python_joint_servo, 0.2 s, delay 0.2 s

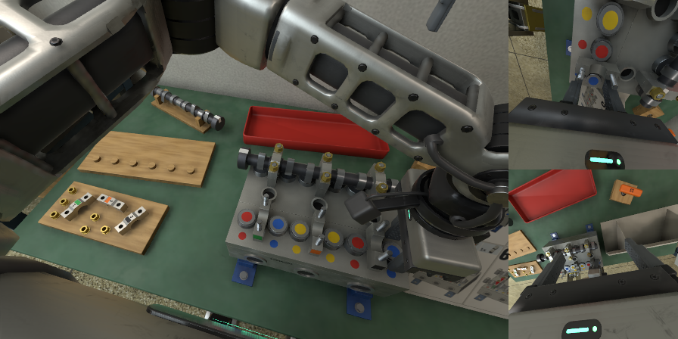R joints 128 33 -108 82 -60 98 -134, 468 -178 359, 0 0 -100, 0 -100 0, 110. L joints 100 -13 -101 97 -84 70 19, 266 -157 133, 1 -10 -99, 100 0 1, 38. Torso joints 387. Base. Head 14 53. Camera 111 18 471, 58 15 -80, 25 -97 0
right.servo_j([2.234, 0.579, -1.889, 1.428, -1.042, 1.717, -2.343])
right.gripper.move(0.110)
left.servo_j([1.751, -0.223, -1.761, 1.696, -1.461, 1.227, 0.325])
left.gripper.move(0.038)
torso.move(0.387)
base.move(0.000, 0.000, 0.000)
head.move(0.252, 0.931)

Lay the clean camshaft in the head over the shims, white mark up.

right.servo_j([2.233, 0.580, -1.889, 1.429, -1.042, 1.716, -2.343])
left.servo_j([1.838, -0.194, -1.685, 1.706, -1.374, 1.282, 0.380])
